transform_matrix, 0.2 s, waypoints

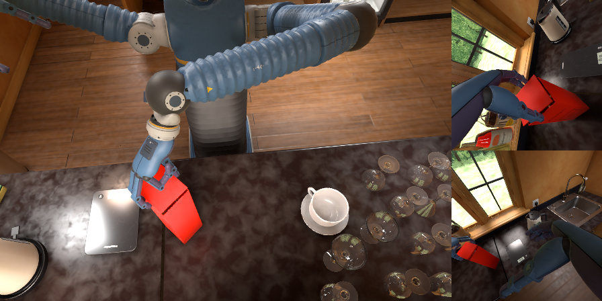R 490 -407 530, 42 61 -67, 63 -73 -26, 116, tips 15 -27 139, 23 111 142, 6 111 142, -11 111 137. L 761 -127 327, 10 13 -99, -70 71 2, 81, tips 15 -12 148, 27 -108 141, 7 -109 148, -9 -24 71. Camera 1055 21 956, -50 0 -87, 8 100 -4
right matrix: 0.649 0.634 0.421 0.490 0.313 -0.727 0.611 -0.407 0.693 -0.265 -0.671 0.530; gripper: 0.116; thumb: 0.015 -0.027 0.139; index: 0.023 0.111 0.142; middle: 0.006 0.111 0.142; ring: -0.011 0.111 0.137
left matrix: -0.702 -0.705 0.103 0.761 -0.692 0.709 0.133 -0.127 -0.167 0.022 -0.986 0.327; gripper: 0.081; thumb: 0.015 -0.012 0.148; index: 0.027 -0.108 0.141; middle: 0.007 -0.109 0.148; ring: -0.009 -0.024 0.071

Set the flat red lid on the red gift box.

right matrix: 0.648 0.634 0.421 0.490 0.315 -0.727 0.611 -0.407 0.694 -0.263 -0.671 0.530
left matrix: -0.701 -0.705 0.110 0.761 -0.693 0.709 0.131 -0.127 -0.171 0.016 -0.985 0.321; gripper: 0.067; thumb: 0.015 -0.016 0.148; index: 0.026 -0.104 0.142; middle: 0.007 -0.108 0.148
